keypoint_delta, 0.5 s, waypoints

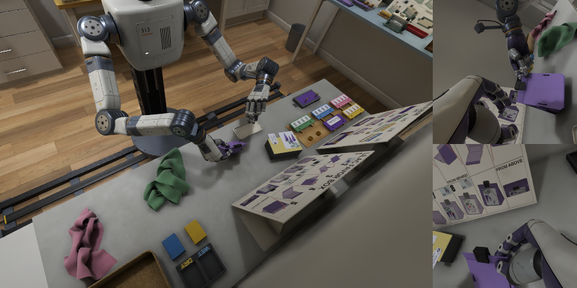R 120 698 444, 66 58 48, 30 38 -88, 0, tips 16 38 124, 24 52 125, 7 52 124, -10 43 56, -22 42 51. L 223 654 568, 12 78 -61, 56 46 69, 31, tips 15 -24 124, 23 -70 125, 6 -71 125, -10 -40 66, -22 -39 59. Base. Camera 802, 9 83 55, 99 -11 0

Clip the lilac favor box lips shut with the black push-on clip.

R505521471508475513501485517t503512496i499494498m499495497r500500500l501499501 L560536533485483470516475483t500497500i500503500m500504500r500500499l500500500 B500500500
